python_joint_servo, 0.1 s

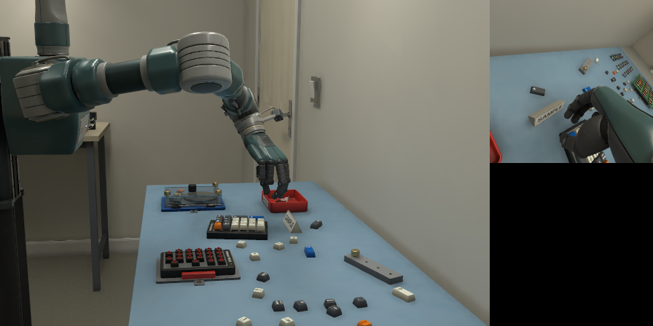R joints 103 24 -113 100 -107 97 -43, 551 -91 934, 0 0 -100, 47 -88 0, 23, tips 15 28 124, 23 66 125, 6 66 125, -10 40 66, -21 39 60. Torso joints 672. Base. Camera 297 -1285 1246, 15 97 -20, 99 -15 1
arm.servo_j([1.795, 0.420, -1.980, 1.743, -1.872, 1.691, -0.755])
arm.gripper.move(0.023)
arm.move_thumb(0.015, 0.028, 0.124)
arm.move_index(0.023, 0.066, 0.125)
arm.move_middle(0.006, 0.066, 0.125)
arm.move_ring(-0.010, 0.040, 0.066)
arm.move_little(-0.021, 0.039, 0.060)
torso.move(0.672)
base.move(0.000, 0.000, 0.000)

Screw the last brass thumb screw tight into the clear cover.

arm.servo_j([1.830, 0.585, -2.035, 1.791, -2.012, 1.522, -1.039])
arm.move_ring(-0.010, 0.041, 0.065)
